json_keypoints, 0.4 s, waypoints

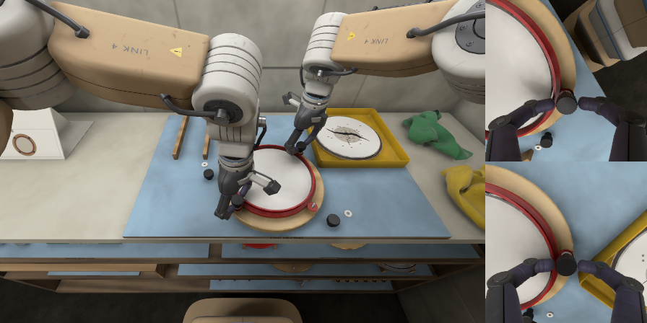R 522 -164 66, 0 0 -100, 63 -78 0, 30, tips 0 -24 130, 0 23 131. L 347 11 66, 0 0 -100, -85 53 0, 30, tips 0 24 130, 0 -23 130. Base. Head 0 49. Camera 109 -1 484, 66 0 -75, 0 -100 0
{"right": {"points": [522.0, -164.2, 185.8, 505.8, -144.7, 65.8, 537.4, -183.6, 65.7], "thumb": [0.0, -23.6, 129.8], "index": [0.0, 23.0, 130.5]}, "left": {"points": [347.4, 11.3, 185.9, 326.1, 24.6, 65.9, 368.8, -1.9, 65.9], "thumb": [0.0, 24.0, 129.8], "index": [0.0, -22.8, 130.3]}, "base": [0.0, 0.0, 0.000], "head": [0.001, 0.850]}

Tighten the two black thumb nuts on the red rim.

{"right": {"points": [521.3, -164.2, 186.3, 512.5, -145.2, 66.3, 530.9, -183.1, 66.4], "thumb": [0.0, -21.5, 129.0], "index": [0.0, 18.4, 129.7]}, "left": {"points": [346.9, 11.2, 186.0, 336.6, 21.5, 66.0, 357.0, 1.2, 65.9], "thumb": [0.0, 21.2, 129.2], "index": [0.0, -17.8, 130.3]}, "base": [0.0, -0.2, 0.000], "head": [0.003, 0.851]}
